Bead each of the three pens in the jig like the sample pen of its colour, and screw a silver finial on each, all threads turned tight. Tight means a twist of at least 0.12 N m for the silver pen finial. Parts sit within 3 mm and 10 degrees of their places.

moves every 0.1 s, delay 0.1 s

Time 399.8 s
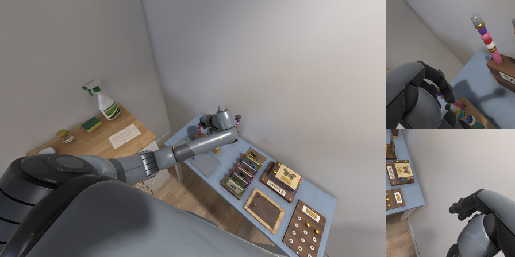C552 R675550217501596472512527595096t517487622i529606623m506607625r482607621e597515175 L520651364500600499552500414002t517467607i525441609m506456575r487460567e456614296 E522553

Lt500502500i500501499
Lt501499499i500502498m500500499r500500499
L499500499500507500500t502495498i500504497m500500497r500500497
L498500499500516500500t501494497i499505497e479500502
L498500500500530500500t501493497i500507497m500500497r500500497
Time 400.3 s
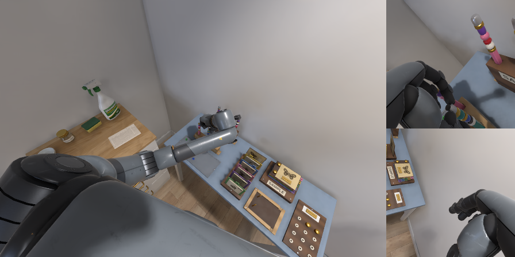C552 R675550217501596472512527595096t517487622i529606623m506607625r482607621e597515174 L519651363500600499545500411002t518467607i525442608m506456573r487460565e451614296 E522553

L499500501500544500500m500500497r500500497
L500500501500551500500m500500497r500500497e450488508
L501500501500552499500t501493498m500500497r500500497
L501500501499552499500m500500497r500500497
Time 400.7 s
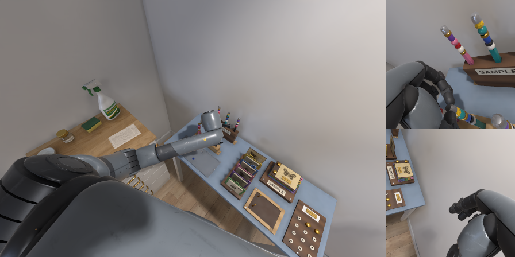C552 R675550217501596472512527595096t517487622i529606623m506607625r482607621e597515175 L520651364499600500482500402002t517467607i525443608m506456569r487460561e432610300 E522553

L502500501499552500500
L502500501500552500500m500500497r500499498e474465526
L502501501499552499500
L501501501499550499500
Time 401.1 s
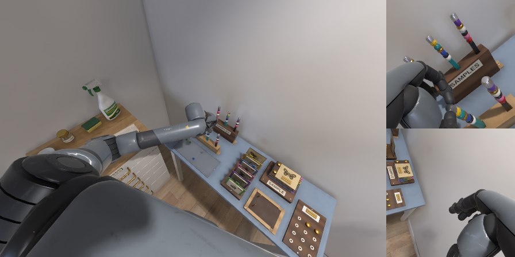C552 R675550217502596472512527595096t517487622i529606623m506607625r482607621e597515175 L520651364498600501418499442002t517467607i525443608m506456566r487459558e421596310 E522553

L501501501499548500500m500499498r500499499
L501501500499548500500
L501500500499549500500
L502500499499550500500
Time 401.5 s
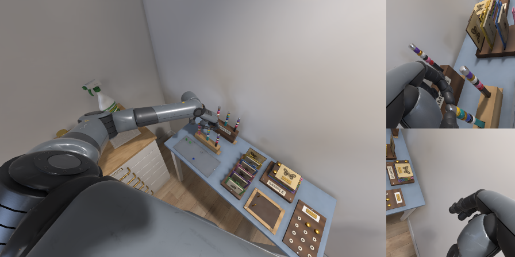C552 R675550217502596472512527595096t517487622i529606623m506607625r482607621e597515175 L521652364499600501401499511002t517467607i525443608m506455563r487458557e428585321 E522553

L502500498499551500500
L502500497499552500500
L501500497499553501500
L501500498499539501500
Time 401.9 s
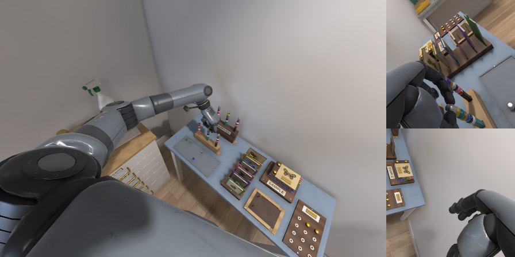C552 R675550217502596472512527595096t517487622i529606623m506607625r482607621e597515174 L521652363501600501436500577002t517467607i525443609m506455563r487458557e449582327 E522553

L501499499500518501500
hold
L499500500500501500500
L499500500
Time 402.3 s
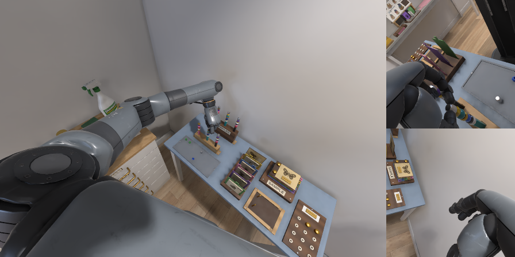C552 R675550217501596472512527595096t517487622i529606623m506607625r482607621e597515175 L521651363500600501457500590002t517467607i525443609m506455563r487458557e454581327 E522553

hold
Lt500494497r500499500
Lt500497499i500503499
L500500500500499500500t501500500i500499500r500501500
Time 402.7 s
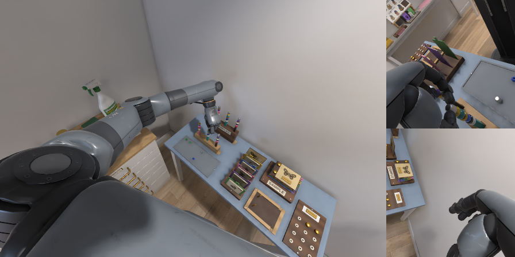C552 R675550217502596472512527595096t517487622i529606623m506607625r482607621e597515174 L522651363500600500458500591002t517467607i525443609m506455563r486458557e454581327 E522553

L500500501500497500500t500501500r500501500
L500500502500496500500t500502500i500498500
L500500503500484500500t500503500i500498500
L499500503500464500500t500504500i500497500
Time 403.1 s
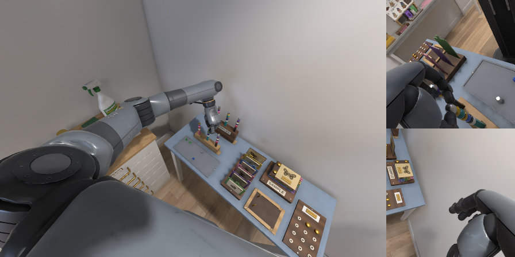C552 R675550217502596472512527595096t517487622i529606623m506607625r482607621e597515174 L522651363500600500452500588005t517469607i525441609m506455563r487458557e452581327 E522553

L498500502500451500500i500495500m500501505r500501504
L497500501500446499500m500500506r500501505e444507486
L497500500501447499500m500500506r500502506
L498500499500450499500m500500506r500500506e460512479
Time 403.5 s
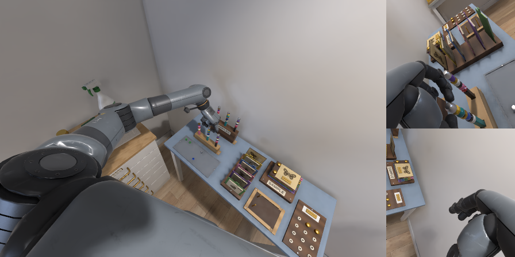C552 R675550217502596472512527595096t517487622i529606623m506607625r482607621e597515174 L521652364499600501406499534010t517472607i526436609m506455568r487459561e430585321 E522553

L499500498500451499500e471521475
L500499499500451499500m500501504
L500498499501451499500r500500501
L499500498501449499500e505538469
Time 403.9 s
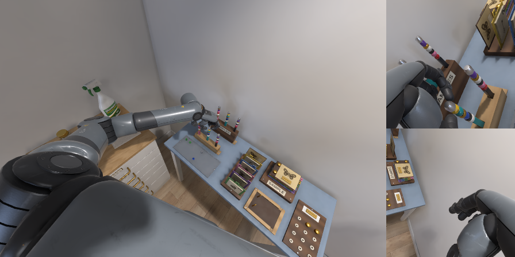C552 R675550217501596472512527595096t517487622i529606623m506607625r482607621e597515175 L520651364499600499407499463010t517472607i526435609m506456574r487459566e421594311 E522553

L499500498501447500500
L499500499501446500500
L500499499501446500500
L500500498501445500500
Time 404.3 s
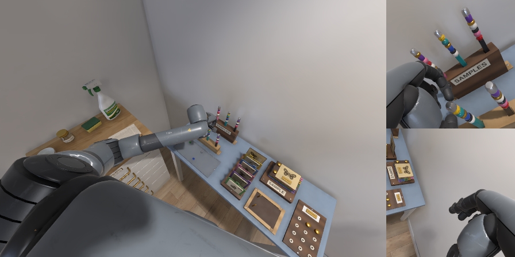C552 R675550217502596472512527595096t517487622i529606623m506607625r482607621e597515175 L520651364500600499461499408010t517472607i526435609m506456575r487460566e432610299 E522553

L500500498501445501500e550516490
L500500499501446501500
L500500499500453501500
L500500499500473501500
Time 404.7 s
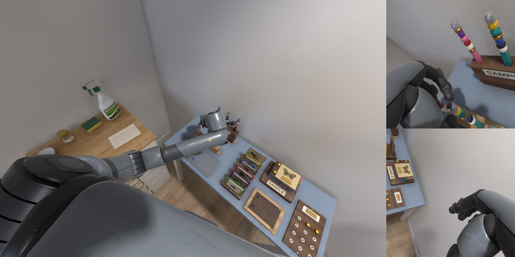C552 R675550217502596472512527595096t517487622i529606623m506607625r482607621e597515175 L520651363501600499538499408010t517472607i526435609m506456575r487460566e453615296 E522553

L500500499500491501500
hold
hold
hold
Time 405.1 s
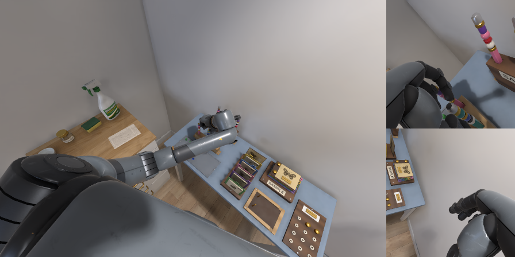C552 R675550217502596472512527595096t517487622i529606623m506607625r482607621e597515175 L520651363500600499552499415010t517472607i526435609m506456575r487460566e456614295 E522553

L501500501t500499500i500501500
L502500502t500495500i499505500
hold
Li499505500
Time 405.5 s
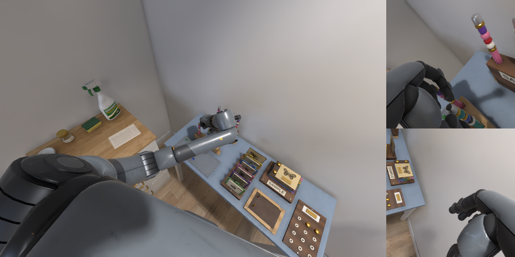C552 R675550217502596472512527595096t517487622i529606623m506607625r482607621e597515175 L520651363500600499552499415006t517469607i525438609m506456575r487460566e456614296 E522553

Li499505500
L499500500500501500500i499505499
L498500499500508500500t501501499i500502498
L497501499500517500500t501497498i500503497m500500498r500500498
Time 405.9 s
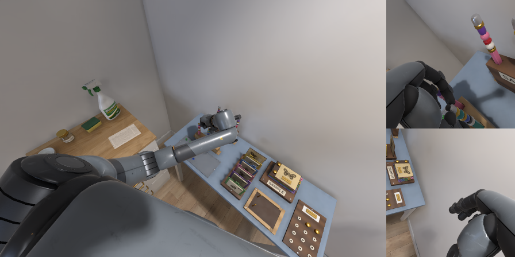C552 R675550217502596472512527595096t517487622i529606623m506607625r482607621e597515175 L520651363500600499550499413002t517468608i525443609m506456575r487460566e454614296 E522553

L497500500500532500500t502494497i500505497m500500497r500500497e463498504
L499500501500545500500t501494498m500500497r500500497
L500500502500550500500t501492498i500507497m500500497r500500497
L501500501500552500500m500500497r500500497e454481512
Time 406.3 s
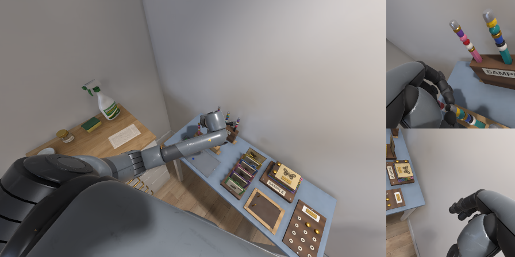C552 R675550217501596472512527595096t517487622i529606623m506607625r482607621e597515175 L519651364499600499500499400002t518468607i525443608m506456572r487460563e437612298 E522553

L502500501500552500500m500500497r500500497
L502500501499552499500m500500497r500500497
L502500501499552499500
L502500501499552499500m500500497r500499498
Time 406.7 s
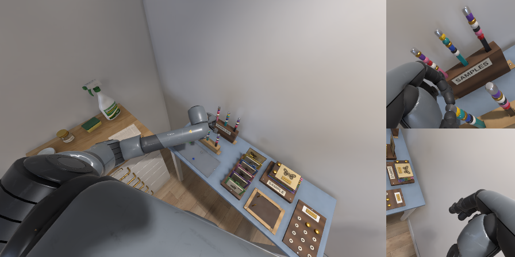C552 R675550217502596472512527595096t517487622i529606623m506607625r482607621e597515175 L520652364499600500430499429001t517467607i525443609m506456568r487460559e423600306 E522553

L501500500499551500500
L501501501499550500500
L501501500499549500500m500499498r500499499
L502500499499550500500
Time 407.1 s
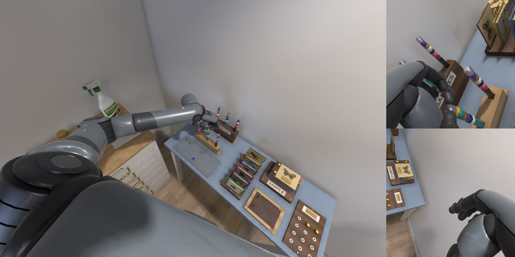C552 R675550217502596472512527595096t517487622i529606623m506607625r482607621e597515175 L521652364499600501400499496001t517467607i525443609m506456565r487459558e425586319 E522553

L502500498499551500500
L502500498499552500500
L502500498499553500500
L501500497499551500500
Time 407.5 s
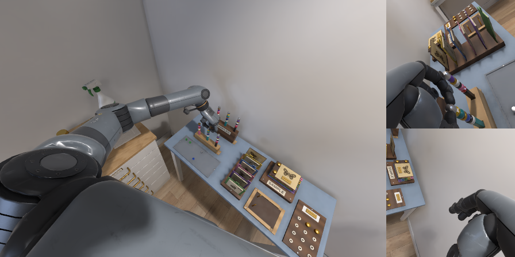C552 R675550217502596472512527595096t517487622i529606623m506607625r482607621e597515174 L521652363500600501425499566002t517467607i525443609m506455564r487458557e444583326 E522553

L501499498499535501500
hold
L499499499500503501500
hold
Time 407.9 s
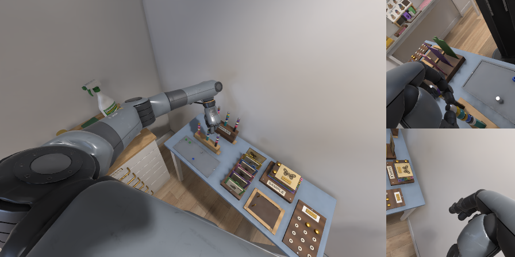C552 R675550217501596472512527595096t517487622i529606623m506607625r482607621e597515174 L521652363500600500457500590002t517467607i525443609m506455564r487458557e454581327 E522553

L499500500
hold
Lt500494498i499507497r500499499
Lt500498499i500503499
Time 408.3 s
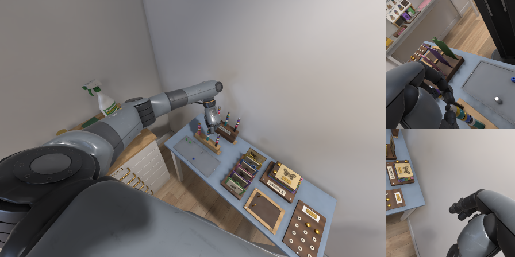C552 R675550217502596472512527595096t517487622i529606623m506607625r482607621e597515174 L522652363500600500458500591002t517467607i525443609m506455564r487458557e455581327 E522553

L500500500500499500500t500501500i500499500r500501500
L499500501500497500500r500501501
L499500502500495500500t500502500i500498500
L500500502500481500500t500502500i500498500
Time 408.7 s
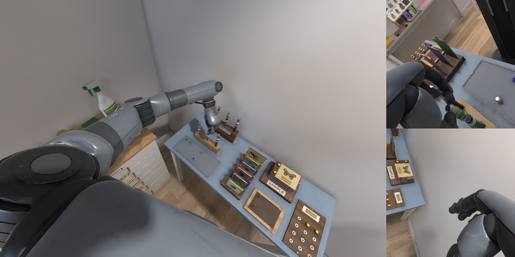C552 R675550217502596472512527595096t517487622i529606623m506607625r482607621e597515174 L521652363500600500455500589004t517468607i525442609m506455564r487458557e454581327 E522553

L500500501501464500500t501505500i501495500m500500501
L498500501501454500500t501503500i501495500m500501505r500501504e448509490
L497499501500451499500t500501500m500500506r500502506
L497500500500451499500m500500506r500502506
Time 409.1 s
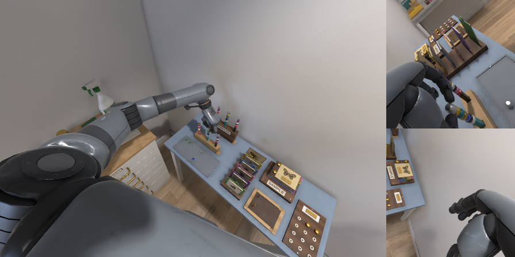C552 R675550217501596472512527595096t517487622i529606623m506607625r482607621e597515174 L521652364499600501415498553010t518472607i525436609m506456567r487459560e434585323 E522553

L498500500500451499500m500500506r500500505
L499500500500452499500
L500500499501453499500m500500503r500500502
L500500498501453499500
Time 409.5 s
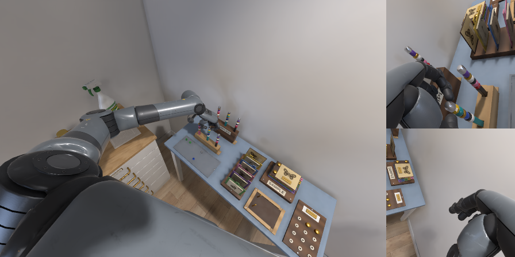C552 R675550217501596472512527595096t517487622i529606623m506607625r482607621e597515174 L520652364498600500401498484010t517472607i526436609m506456574r487459566e421588316 E522553

L499500498501452499500r500500501
L499499499501451499500
L499500499501451500500
L500500499501451500500
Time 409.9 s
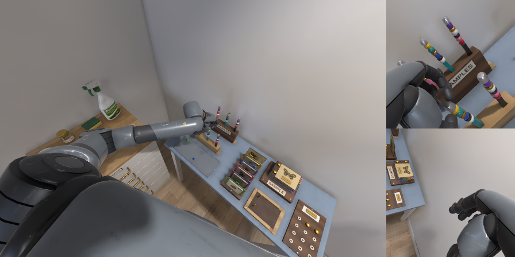C552 R675550217502596472512527595096t517487622i529606623m506607625r482607621e597515175 L520652363500600499436499423010t517472607i526436609m506456575r487460567e425603305 E522553

L500500499501450500500
L500500499501450501500
L500500499501451501500
L500500499501466501500e534508497
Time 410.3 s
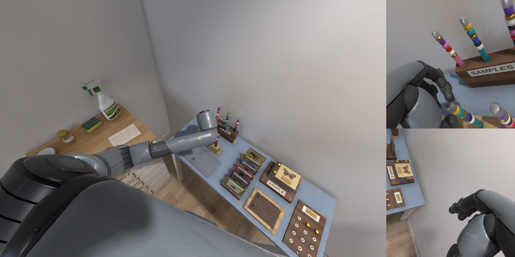C552 R675550217502596472512527595096t517487622i529606623m506607625r482607621e597515175 L520652363500600499504499400010t517472607i526436609m506456575r487460567e442613298 E522553

L500500499500485501500
hold
hold
hold
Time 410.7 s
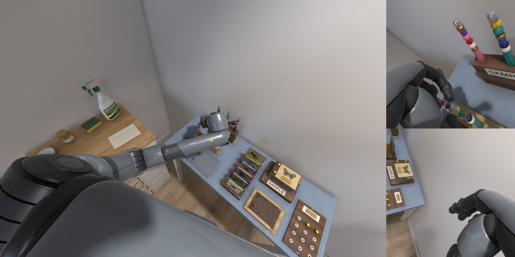C552 R675550217502596472512527595096t517487622i529606623m506607625r482607621e597515175 L520651363500600499526499403010t517472607i526436609m506456575r487460567e445613298 E522553

hold
L501500501t500497500i499505499
L501500503t500495500
Li499505500
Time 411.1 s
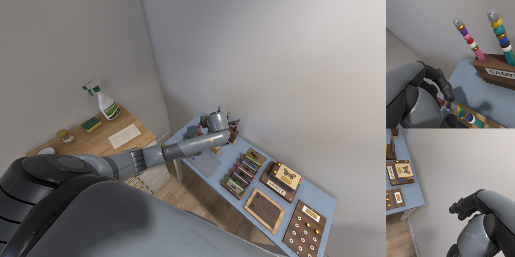C552 R675550217502596472512527595096t517487622i529606623m506607625r482607621e597515175 L520651363499600499526499403007t517470607i525438609m506456575r487460567e446613299 E522553

Li499505500
Lt500504500i500501500
Lt501496497i499506496m500500499r500500499
Lt502487493i499512492m500500497r500500497
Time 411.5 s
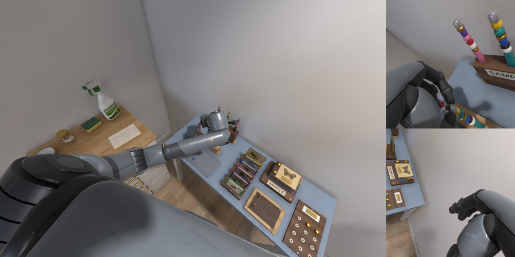C552 R675550217502596472512527595096t517487622i529606623m506607625r482607621e597515175 L520651364500600499526499403004t517470607i525442609m506456575r487460567e446613299 E522553

L500500500500501500500t503480490i499516489
L499500500500508500500t503482492m500500497r500500497
L497500499500517500500t504481491i499518489m500500497r500500497
L498501500500532500500m500500497r500500497
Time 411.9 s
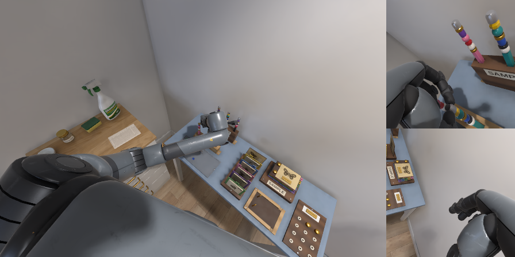C552 R675550217501596472512527595096t517487622i529606623m506607625r482607621e597515174 L520651364499600500517500402000t516466606i525443608m506456571r487459563e441612299 E522553

L500501501500546500500m500500497r500500497e457483509
L501501501499552500500m500500497r500500497
L501501501499553500500
L501501501499554500500m500500497r500499498
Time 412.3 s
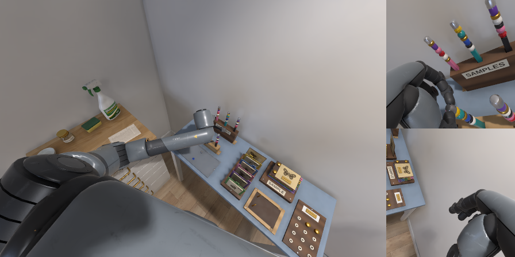C552 R675550217502596472512527595096t517487622i529606623m506607625r482607621e597515175 L520652364499600500452499412000t516466607i525444609m506456567r487459559e426603305 E522553

L501501500499553500500
L501501500499550499500
L501501501499547500500m500499498r500499499
L500501501499546500500
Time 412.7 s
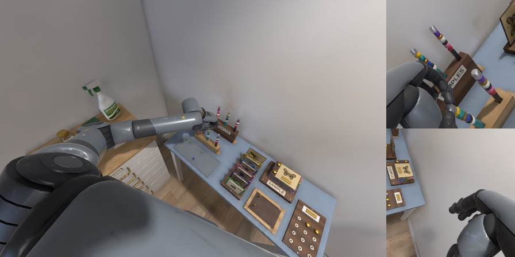C552 R675550217502596472512527595096t517487622i529606623m506607625r482607621e597515175 L521652364499600501405499470000t516466607i525444609m506456565r487458558e421588316 E522553

L500501500499546500500
L501501499499548500500
L502501498499551501500
L501501498499553501500
